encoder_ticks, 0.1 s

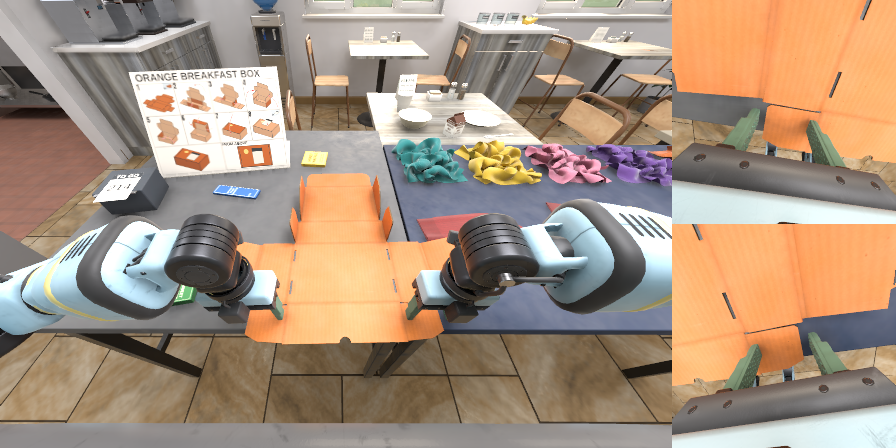R joints 114 52 -95 133 -100 81 -100, 374 -181 15, 0 8 -100, 2 -100 -8, 66. L joints 91 43 -70 131 73 -99 83, 373 147 15, 0 -7 -100, 1 -100 7, 66. Torso joints 354. Base. Head 0 48. Camera 210 0 454, 67 0 -74, 0 -100 0
3341,2637,964,3557,910,2967,915,66,3084,2536,1247,3540,2881,927,2992,66,354,0,0,2048,2049,2594

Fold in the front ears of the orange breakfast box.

3337,2639,963,3557,908,2962,915,66,3081,2538,1247,3539,2881,931,2990,66,354,0,0,2048,2050,2593
